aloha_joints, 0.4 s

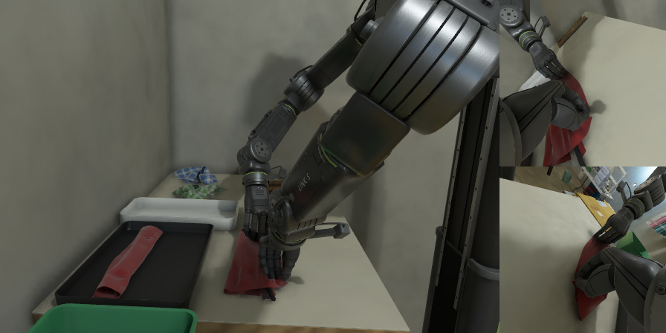R joints 43 33 -92 84 88 -36 -69, 365 -45 12, 5 3 -100, -24 97 1, 0, tips 14 39 101, 17 49 105, 4 46 104, -11 45 102, -24 46 92. L joints 49 49 -110 100 55 -13 -14, 316 130 11, 0 -1 -100, -21 98 -1, 0, tips 13 -40 101, 17 -46 104, 4 -46 104, -11 -43 102, -23 -45 92. Torso joints 933. Base. Camera 354 750 373, 5 -97 -24, -100 -6 2
[0.849, 0.862, -1.924, 1.753, 0.959, -0.228, -0.244, 0.00, 0.013, -0.040, 0.101, 0.017, -0.046, 0.104, 0.004, -0.046, 0.104, -0.011, -0.043, 0.102, -0.023, -0.045, 0.092, 0.752, 0.570, -1.599, 1.472, 1.537, -0.633, -1.201, 0.00, 0.014, 0.039, 0.101, 0.017, 0.049, 0.105, 0.004, 0.046, 0.104, -0.011, 0.045, 0.102, -0.024, 0.046, 0.092, 0.933, 0.000, 0.000, 0.000]

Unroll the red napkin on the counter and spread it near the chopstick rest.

[0.864, 0.906, -1.885, 1.834, 0.930, -0.296, -0.217, 0.00, 0.015, -0.051, 0.096, 0.017, -0.038, 0.101, 0.004, -0.043, 0.103, -0.011, -0.043, 0.102, -0.024, -0.044, 0.092, 0.781, 0.606, -1.612, 1.568, 1.431, -0.627, -1.009, 0.00, 0.015, 0.051, 0.096, 0.017, 0.039, 0.101, 0.004, 0.043, 0.103, -0.011, 0.044, 0.102, -0.024, 0.046, 0.092, 0.933, 0.000, 0.000, 0.000]
